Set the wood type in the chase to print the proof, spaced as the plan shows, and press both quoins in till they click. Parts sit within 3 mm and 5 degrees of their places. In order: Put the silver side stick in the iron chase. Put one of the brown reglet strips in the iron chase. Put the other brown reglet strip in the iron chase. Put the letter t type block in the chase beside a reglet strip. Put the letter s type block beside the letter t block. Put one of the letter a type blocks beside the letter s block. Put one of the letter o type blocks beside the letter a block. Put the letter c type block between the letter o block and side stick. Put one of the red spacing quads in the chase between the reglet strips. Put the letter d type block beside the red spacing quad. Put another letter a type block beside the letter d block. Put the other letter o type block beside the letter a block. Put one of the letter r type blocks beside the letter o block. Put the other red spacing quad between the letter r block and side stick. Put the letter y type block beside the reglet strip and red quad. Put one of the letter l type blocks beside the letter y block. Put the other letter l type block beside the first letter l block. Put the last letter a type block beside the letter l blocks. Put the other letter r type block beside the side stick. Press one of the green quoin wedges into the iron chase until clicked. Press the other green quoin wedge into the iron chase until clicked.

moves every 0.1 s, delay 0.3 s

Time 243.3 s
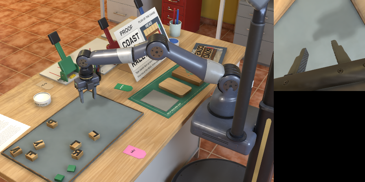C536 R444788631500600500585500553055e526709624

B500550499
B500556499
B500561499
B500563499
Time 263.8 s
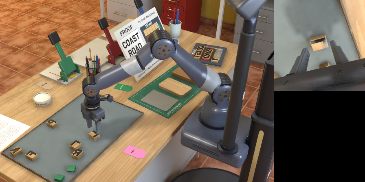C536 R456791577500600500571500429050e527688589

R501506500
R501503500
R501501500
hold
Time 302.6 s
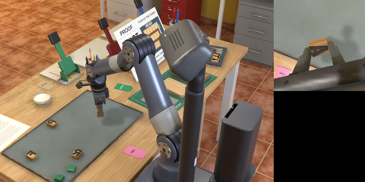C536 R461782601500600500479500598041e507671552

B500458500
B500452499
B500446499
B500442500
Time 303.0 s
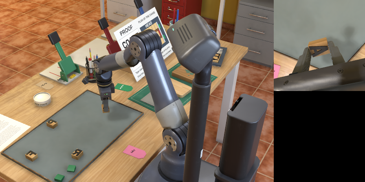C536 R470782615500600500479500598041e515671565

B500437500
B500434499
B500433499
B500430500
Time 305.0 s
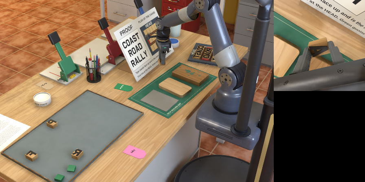C536 R540782718500600500479500598041e585671668

hold
hold
hold
hold
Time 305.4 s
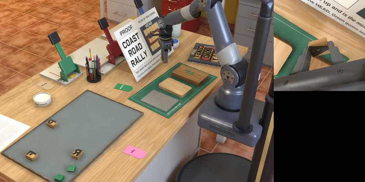C536 R541782721500600500479500598041e586671670

R506499503500498500500
R512498506500496500500
R522496512500493500500
R531495517500490500500
R540494522500487500500
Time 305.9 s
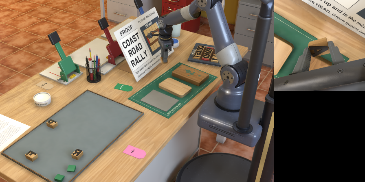C536 R543782722500600500477500597041e587671670

R548494526500485499500
R551496528500483499500
R552498529501482499500
R552500528501483500500
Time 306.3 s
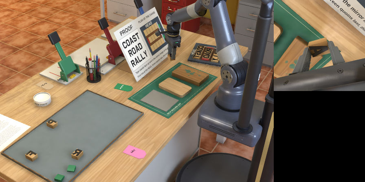C536 R560779732500600500459500591041e595669673

R552501528500483500500
R552503529500482499500
R552504529501482499500
R551506528501483499500
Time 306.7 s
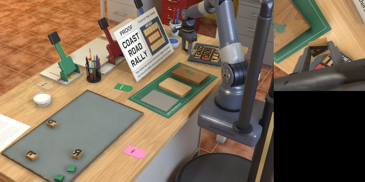C536 R583779744499600500436500577041e604670679

R550507527500483499500
R550509527500483499500
R548510527501483500500
R541510523501485500500
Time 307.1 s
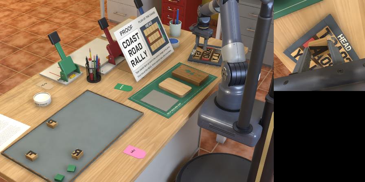C536 R603782756500600500420500560041e613675688

R534509519500488499500
R524506513500492499500
R513503507500495500500
R506501503
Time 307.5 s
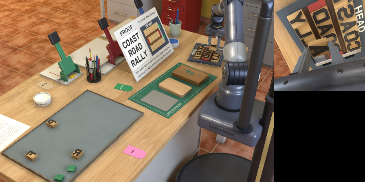C536 R622786767500600500408500540041e622682696

hold
hold
R499499499
hold
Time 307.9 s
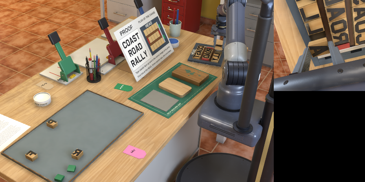C536 R628788770500600500406500534041e624684698

hold
R499499499
R498500498
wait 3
R500500498499500496500
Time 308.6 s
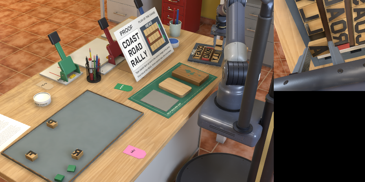C536 R627788770500600500406500534041e623684698

R500501496498500492500
R500503496497500491500
R500503497497500493500
R500503498499500495500
R500504498
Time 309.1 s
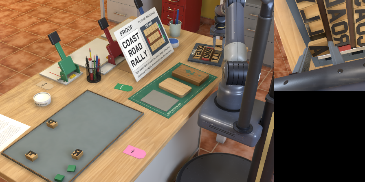C536 R627788769508600498406508534041e621685698

R500506499500500499500
R500508499
R500509499
R500509499
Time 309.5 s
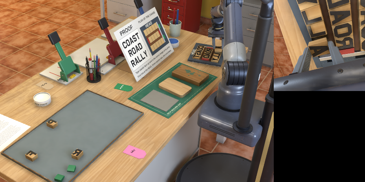C536 R627791768514599496407515533041e619686699

R498505500
R497502501500500501500
R498501500501500504500
R500502499503500507500
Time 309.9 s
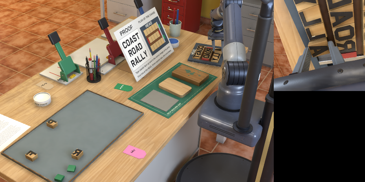C536 R627794768514599496407515533041e619688701

R500504499503500509500
R500505499503500508500
R499505498502500505500
R499503497
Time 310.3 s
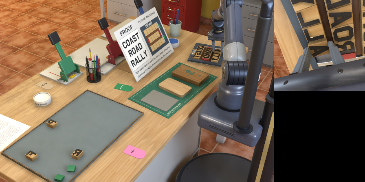C536 R627795768507600498406507533041e622687700

R499502498
hold
hold
hold
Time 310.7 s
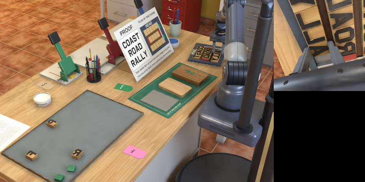C536 R627797768501600500406501534041e623687700

R499500499500500500510
R499500499500500500505
hold
hold
hold
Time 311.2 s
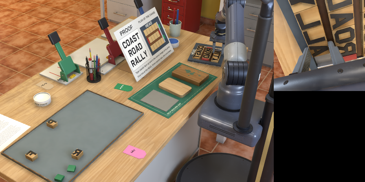C536 R627798768501600500406501534047e623687700

hold
hold
hold
R501499499
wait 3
R500493499
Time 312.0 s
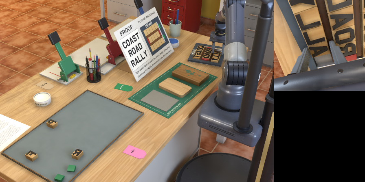C536 R627798767501600500406501534046e623687700

R500487499
R496481495500501500500
R490478488500503500500
R479480476500506500500
R469485465500509500500
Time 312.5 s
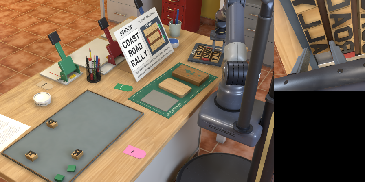C536 R626793767501600500406501534046e623684698

R462490457500511500500
R459493453500512500503
R458495452500513500500
R459495453500513501500
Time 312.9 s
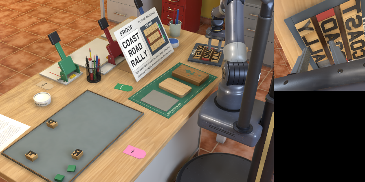C536 R614786753501600500411501546046e617674686

R459495453500512501500
R458495452499512500500
R458495453499512500500
R458495453500513501500
